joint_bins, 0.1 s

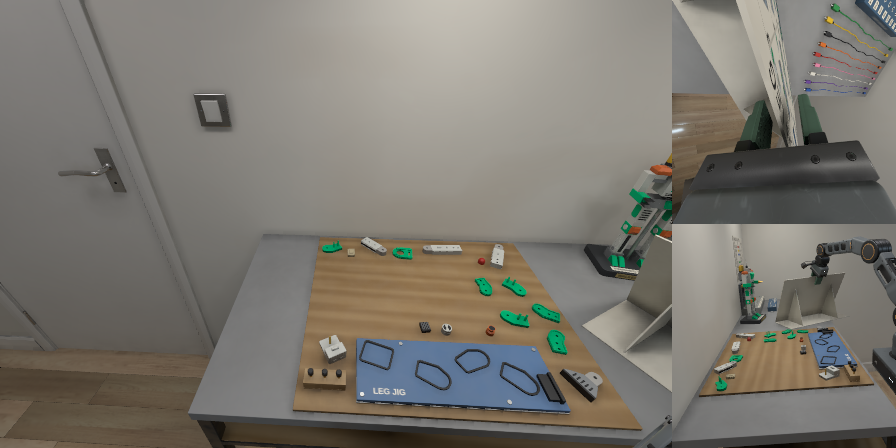R joints 60 32 62 -1 57 91, 376 -543 241, 24 -44 -87, 42 -76 50, 35. Torso joints 356. Base. Camera 28 172 622, 82 6 -57, 7 -100 0

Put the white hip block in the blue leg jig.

128 126 129 128 129 128 94 128 128 128 128
